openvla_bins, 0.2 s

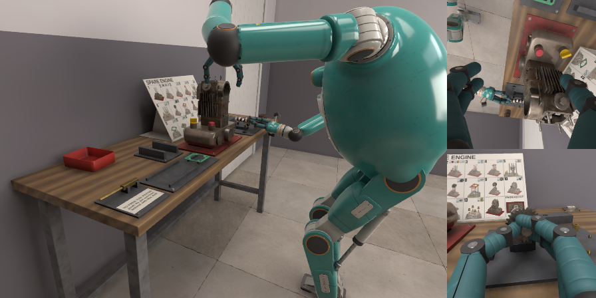R 154 -147 1416, -85 -33 41, 50 -28 82, 0, tips 0 -8 144, 12 1 143, -12 14 147. L -2 -250 985, 3 83 55, -96 -12 24, 103, tips 0 61 146, 12 -60 147, -12 -60 147. Base. Camera 1063, 4 -94 -33

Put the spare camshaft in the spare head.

128 114 121 128 128 128 0 128 128 128 128 128 128 128 128 128 128 128 128 128 128 128 209 128 128 128 128 128 128 128 128 128 128 128 128
